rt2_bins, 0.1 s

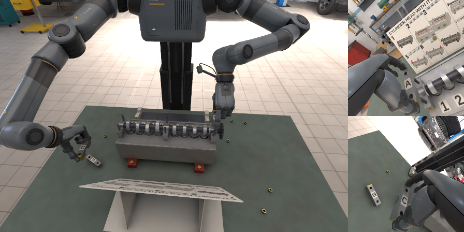R 557 -299 170, 0 21 -98, -100 5 1, 53, tips 16 0 124, 28 93 125, 6 45 64, -14 43 56. L 419 201 231, 0 0 -100, -99 -10 0, 53, tips 17 0 124, 28 -94 125, 6 -45 63, -14 -42 56. Base. Camera 912 87 704, -72 -8 -69, -9 100 -2

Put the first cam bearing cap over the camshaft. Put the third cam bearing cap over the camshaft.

0 121 129 133 128 128 165 156 128 128 128 127 127 128 128 128 128 128 128 128 128 128 127 128 128 129 155 128 128 128 128 128 128 128 128 128 128 128 128 128 128 128
